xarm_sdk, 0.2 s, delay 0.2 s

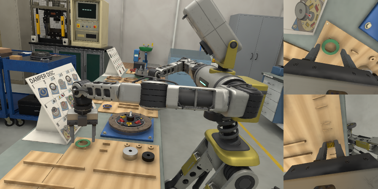R 287 -341 17, 0 -1 -100, -100 9 0, 25. L 593 107 33, 0 0 -100, -98 -19 0, 68. Base. Camera 412 813 457, -5 -95 -30, -100 3 8
right.set_servo_cartesian([286.6, -341.4, 17.1, 180.0, -0.4, -95.1])
right.set_gripper_position(193)
left.set_servo_cartesian([592.9, 106.9, 32.8, 179.8, 0.1, -78.9])
left.set_gripper_position(524)
base.move(0.0, 0.0, 0.0)

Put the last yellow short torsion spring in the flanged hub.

right.set_servo_cartesian([301.5, -299.2, 48.5, 179.7, 0.0, -106.3])
right.set_gripper_position(124)
left.set_servo_cartesian([592.8, 106.7, 32.9, 179.8, 0.1, -78.9])
left.set_gripper_position(528)
